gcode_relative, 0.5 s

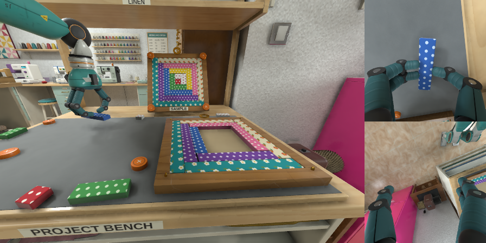R 294 -419 335, 0 0 -100, 0 100 0, 126, tips 0 -75 146, 12 74 147, -12 74 147. L 476 440 60, -3 1 -100, 100 -3 -3, 21, tips 0 21 129, 12 -18 130, -12 -18 130. Base. Head 18 22. Camera 188 28 196, 88 28 -37, 30 -95 0

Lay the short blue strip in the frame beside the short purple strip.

T2 G91 G1 X-8.4 Y-142.3 Z1.8 A1.3 B-0.6 C6.9 S6.0
T2 M100 (thumb) 0.0 -1.0 0.1
T2 M100 (index) 0.0 1.3 -0.4
T2 M100 (middle) 0.0 1.2 -0.7
